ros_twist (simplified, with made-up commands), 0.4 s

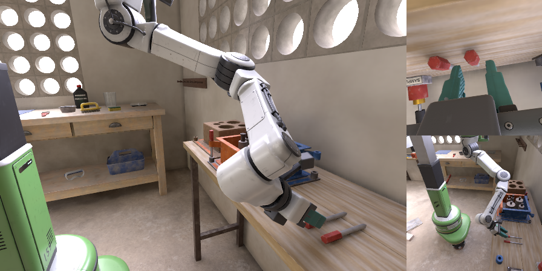R 662 -459 34, 80 0 -60, 0 100 0, 31. Base. Camera 304 -742 335, 34 90 -27, 93 -36 -3

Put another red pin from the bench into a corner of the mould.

twist: {linear: {x: 0.001, y: -0.001, z: -0.032}, angular: {x: 0.00, y: 0.00, z: 0.00}}
gripper: {position: 0.031}
cmd_vel: {linear: {x: 0.000, y: 0.000}, angular: {z: 0.000}}
